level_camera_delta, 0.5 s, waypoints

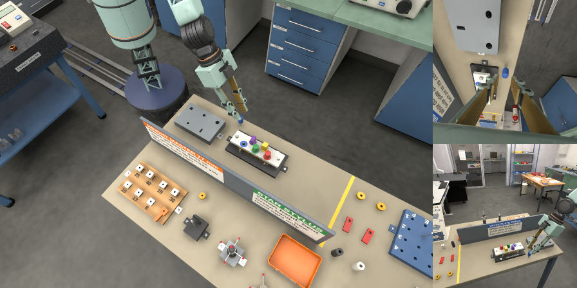R 38 830 620, 39 88 -27, 57 0 82, 38. Base. Camera 930, -6 87 49, 100 6 0

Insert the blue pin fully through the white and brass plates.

R501534499500500500473 B500500500
